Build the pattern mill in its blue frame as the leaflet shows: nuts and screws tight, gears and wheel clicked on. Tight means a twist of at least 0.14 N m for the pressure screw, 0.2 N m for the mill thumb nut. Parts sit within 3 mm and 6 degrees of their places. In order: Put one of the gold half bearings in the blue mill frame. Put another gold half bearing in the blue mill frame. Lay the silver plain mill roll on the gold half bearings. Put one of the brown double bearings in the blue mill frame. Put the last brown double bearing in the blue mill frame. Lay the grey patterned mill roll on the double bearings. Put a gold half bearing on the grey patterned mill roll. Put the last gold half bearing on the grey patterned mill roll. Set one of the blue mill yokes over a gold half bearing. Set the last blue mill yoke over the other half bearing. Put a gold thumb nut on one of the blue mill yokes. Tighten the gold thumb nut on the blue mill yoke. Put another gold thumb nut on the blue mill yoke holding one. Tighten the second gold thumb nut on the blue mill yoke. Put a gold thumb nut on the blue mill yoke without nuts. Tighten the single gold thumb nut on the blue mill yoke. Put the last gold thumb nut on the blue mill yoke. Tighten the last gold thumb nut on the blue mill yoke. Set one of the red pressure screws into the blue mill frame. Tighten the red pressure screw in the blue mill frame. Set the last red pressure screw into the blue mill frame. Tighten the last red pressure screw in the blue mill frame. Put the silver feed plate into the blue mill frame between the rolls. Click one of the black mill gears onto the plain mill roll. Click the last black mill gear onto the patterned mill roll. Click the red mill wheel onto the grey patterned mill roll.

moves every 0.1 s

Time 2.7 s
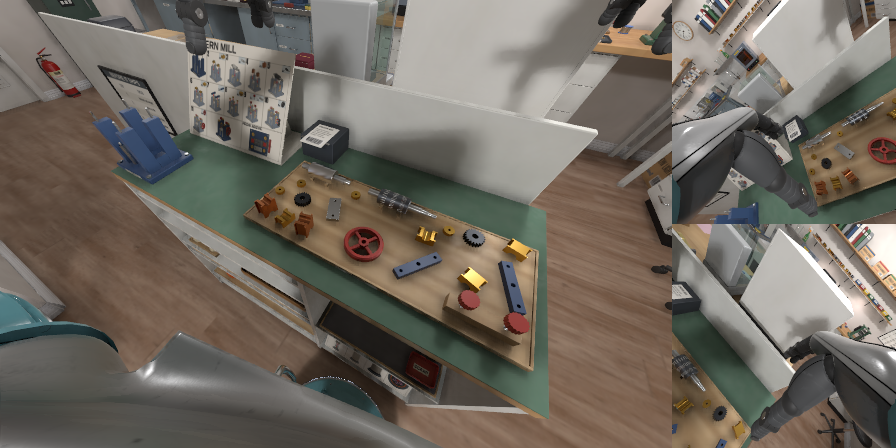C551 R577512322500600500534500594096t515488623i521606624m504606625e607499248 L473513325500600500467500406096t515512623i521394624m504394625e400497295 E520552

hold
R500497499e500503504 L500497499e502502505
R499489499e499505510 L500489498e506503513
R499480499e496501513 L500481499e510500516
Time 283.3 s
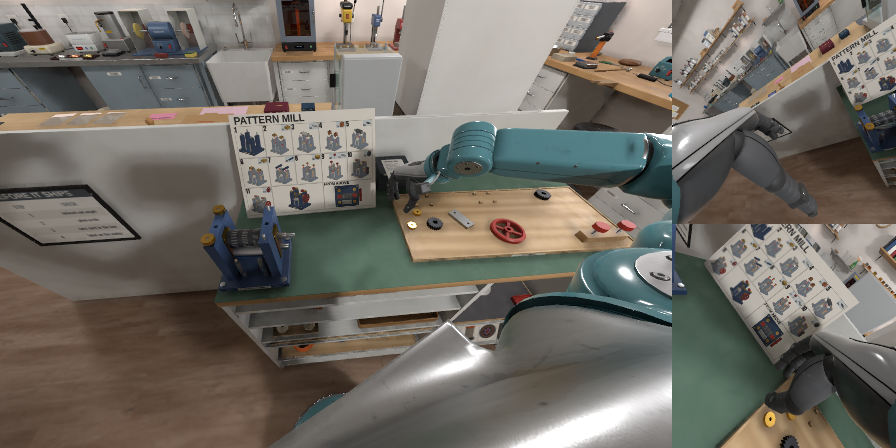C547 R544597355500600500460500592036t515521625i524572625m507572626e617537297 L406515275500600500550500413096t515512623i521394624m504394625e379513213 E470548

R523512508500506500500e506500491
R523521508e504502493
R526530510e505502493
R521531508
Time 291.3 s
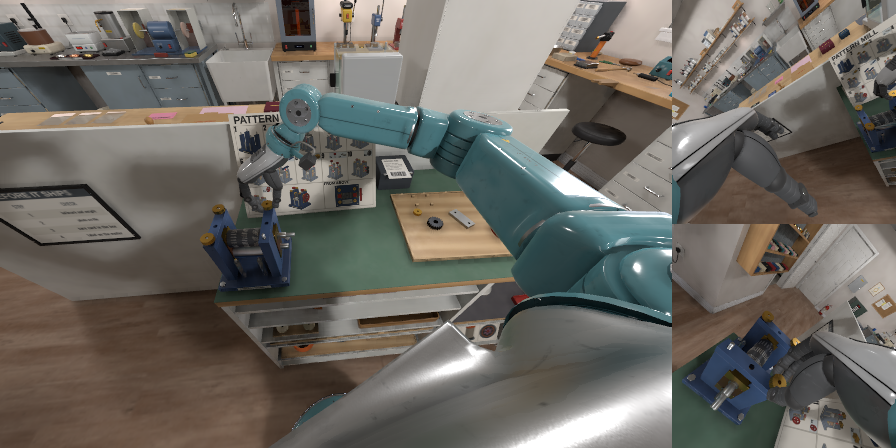C547 R460586341500600500401500488018t515528625i524560625m507561626e554546333 L406515275500600500550500413096t515512623i521394624m504394625e379512214 E470548

R500500500
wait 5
Rt503521494i498491497m499490496
Rt501510498i499496499m499496499
Rt500499500i500501500m500501500
Rt500499500
Rt500499500i500502500m501501500
Rt500499500i500502500m500502500
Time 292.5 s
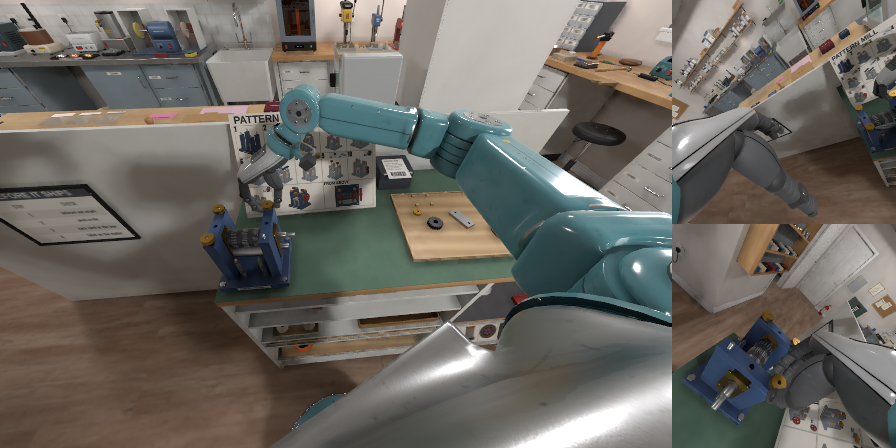C547 R460586341500600500401500488022t515526626i524562626m507563626e554546333 L406515275500600500550500413096t515512623i521394624m504394625e379512214 E470548

Rt500497500i500504500m500504500
Rt500495499i500507500m500508499
Rt500498499m500506499
Rt500500499m499503500
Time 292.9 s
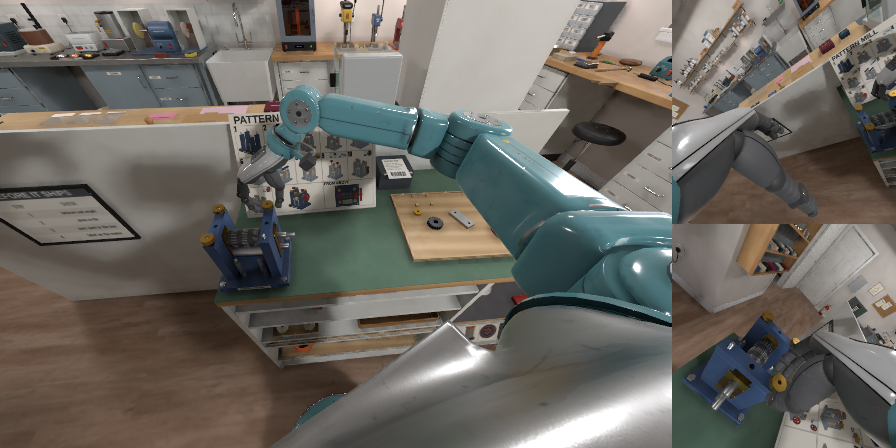C547 R460586341500600500401500488032t515522625i524569626m507570625e554546333 L406515275500600500550500413096t515512623i521394624m504394625e379512214 E470548

Rt500502500
R496500492
R491500481m500499500
R502500479
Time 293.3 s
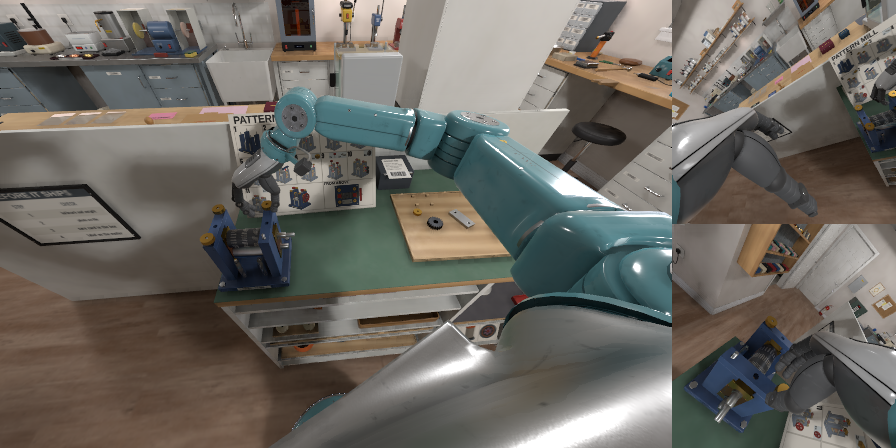C547 R458586336500600500401500488032t515523625i524570626m506570626e553546333 L406515275500600500550500413096t515512623i521394624m504394625e379512214 E470548

R523500487
R524500506
R507500524
R496501534499499499500
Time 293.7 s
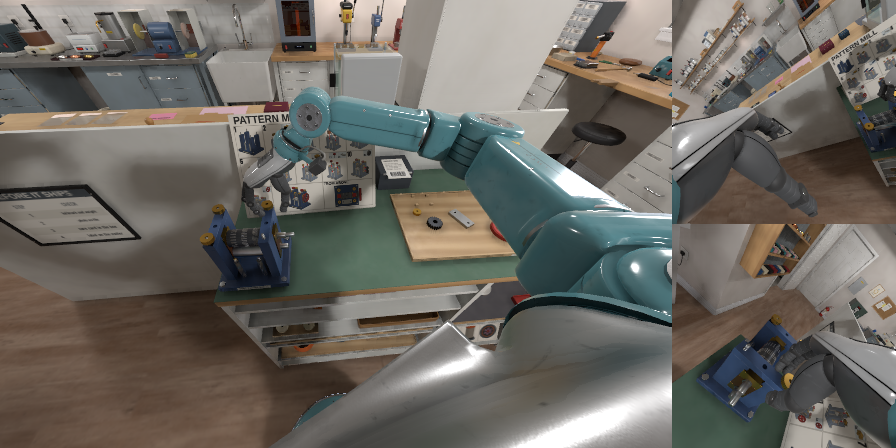C547 R464586340499600500401499488034t515524625i524570626m508576627e558547333 L406515275500600500550500413096t515512623i521394624m504394625e379512214 E470548

R498501542
R491501527m499493498
R477501504i498492499m500498499
R476500477i499497500e484496500
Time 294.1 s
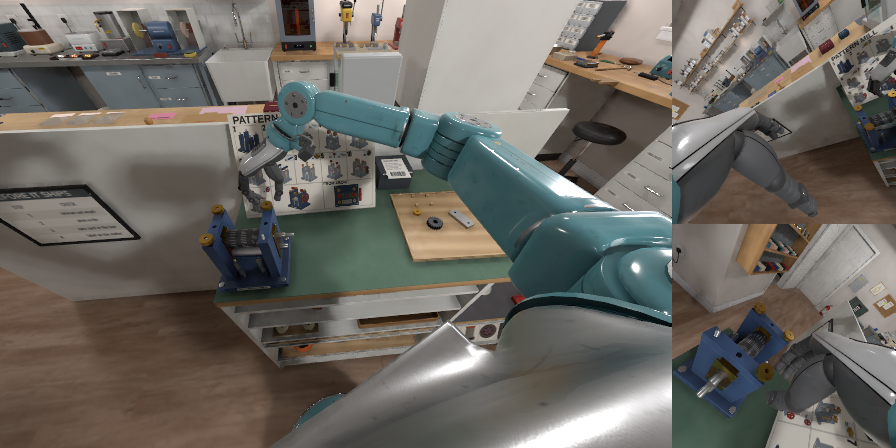C548 R457586346500600499401500487030t515524625i524569626m506569625e550547332 L406515275500600500550500413096t515512623i521394624m504394625e378512213 E470548

R490500459e503497500
R514499463e523499500
R530500475t510508499m500501500e534500499
R524500502t505506499
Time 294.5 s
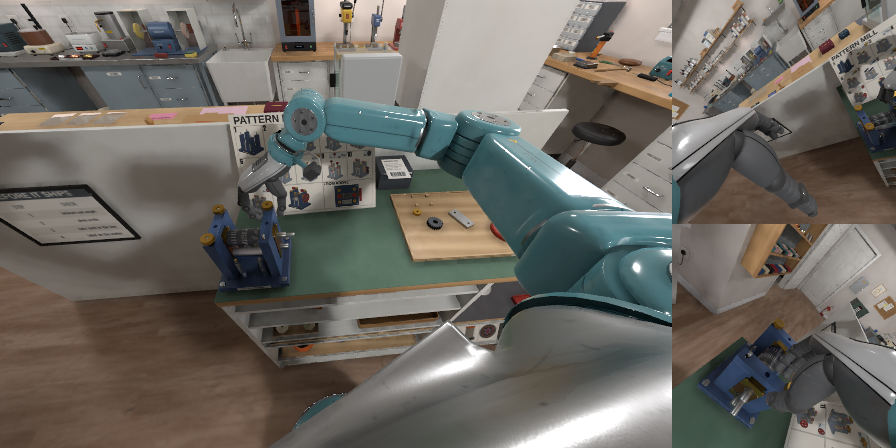C547 R464586335500600500401500488030t515524624i524569626m507569625e557546333 L406515275500600500550500413096t515512623i521394624m504394625e379513214 E470548

R506501523t501502500
R496501535
R499501541
R492501527m499494499
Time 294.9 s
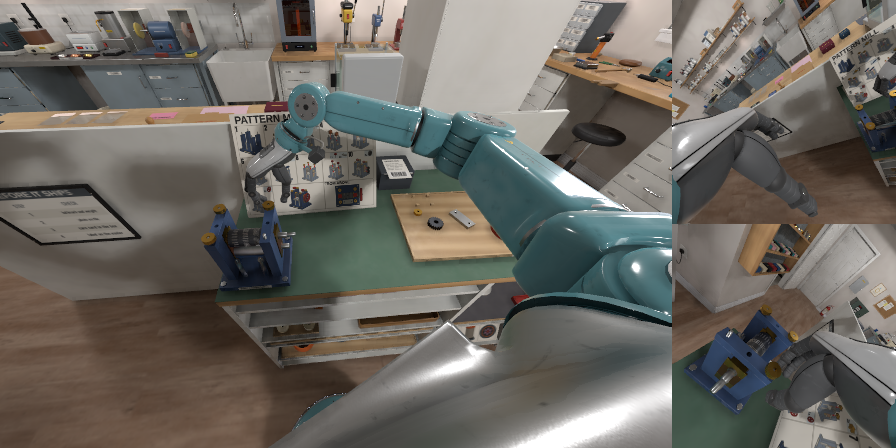C547 R464586347500600499401500487032t515525625i524573627m507570625e556546333 L406515275500600500550500413096t515512623i521394624m504394625e379512214 E470548

R477501504i499493498
R476500477m500499500
R491500459i500500499
R514500463i500501500m500501500e522496501
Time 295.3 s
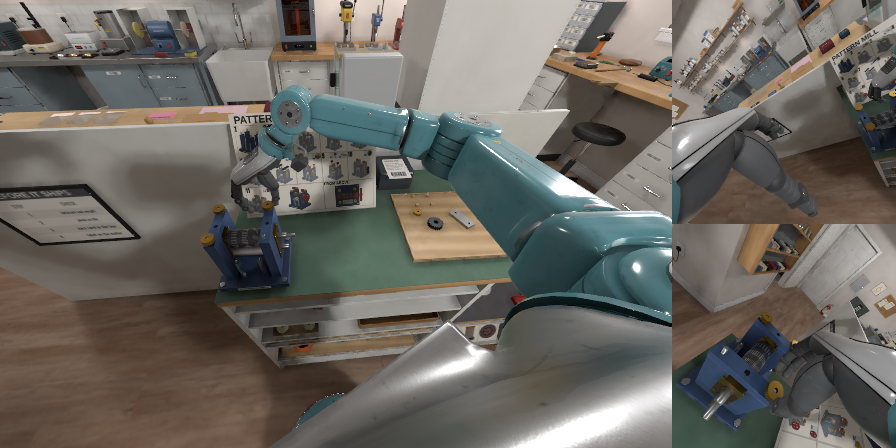C548 R458586338501600500401501487038t508516625i524569625m506569625e550546332 L406515275500600500550500413096t515512623i521394624m504394625e379512213 E470548

R530500475t511508500
R524499502t505506499
R507500523t501501499
R497501535t499500500
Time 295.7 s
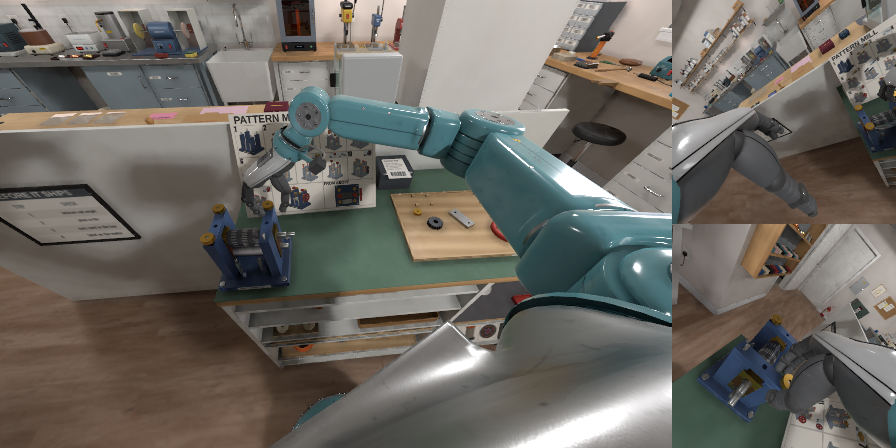C547 R464586340500600500401500487033t516525624i524569625m508576626e558546333 L406514275500600500550500413096t515512623i521394624m504394625e379512214 E470548

R499502541m499495499
R492502526i499498500m499493499
R477501504i498493500m500498500
R476499478
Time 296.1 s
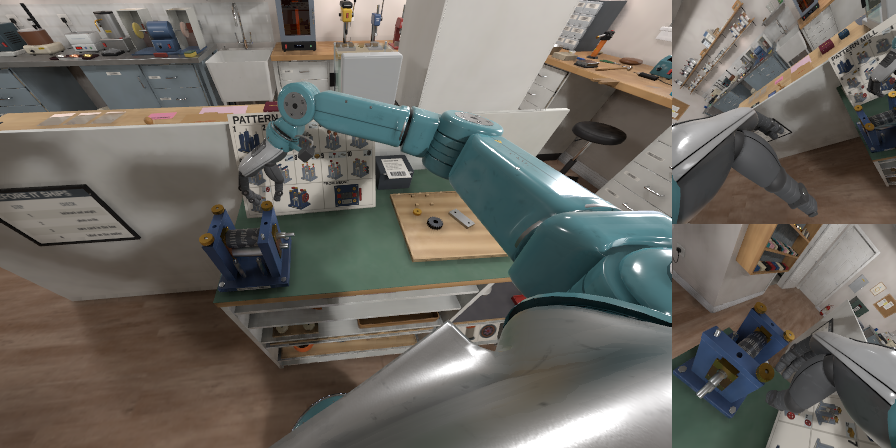C548 R457586346500600499401500487030t515525625i523569626m506568625e550546332 L406514275500600500550500413096t515512623i521394624m504394625e379512213 E470548

R491499460i500499500m500501500
R515500463e524498500
R530500474t511507500e534498499
R524500501t506506499i500501500e525499499
